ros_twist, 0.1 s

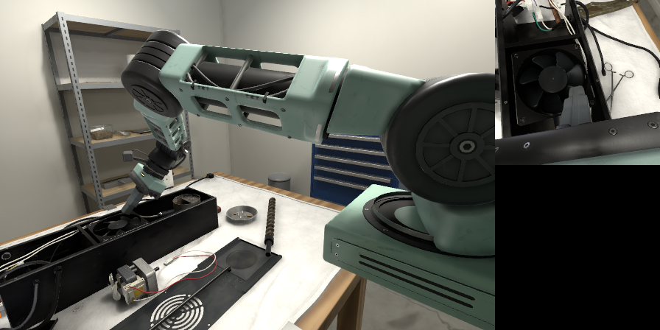R 894 -39 123, 26 61 -75, 96 -9 26, 0. Camera 194 217 436, 65 -70 -28, -74 -67 -3

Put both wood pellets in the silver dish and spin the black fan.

twist: {linear: {x: 0.005, y: 0.027, z: -0.045}, angular: {x: 0.00, y: 0.00, z: 0.00}}
gripper: {position: 0.000}
